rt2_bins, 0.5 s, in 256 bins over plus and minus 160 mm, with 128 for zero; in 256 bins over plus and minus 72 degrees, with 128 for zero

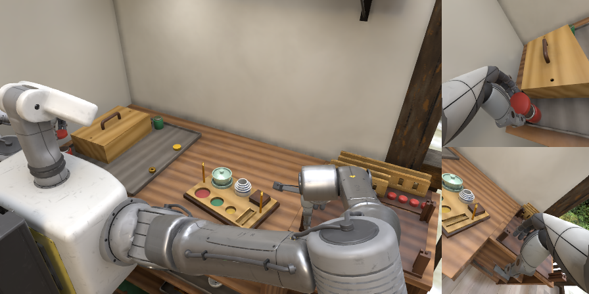R 446 -441 176, 0 0 -100, 100 9 0, 70, tips 12 8 134, 25 94 136, 6 94 135, -11 94 131. L 440 564 148, 2 1 -100, -85 -52 -2, 48, tips 12 -13 134, 26 -77 135, 7 -77 135, -11 -47 60. Base. Camera -247 -572 866, 71 41 -57, 49 -87 -2

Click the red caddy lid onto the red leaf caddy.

0 128 128 128 128 128 128 83 128 128 128 128 128 128 128 128 128 128 128 128 128 135 85 127 128 148 174 128 128 128 128 128 128 128 128 128 128 128 128 128 128 128
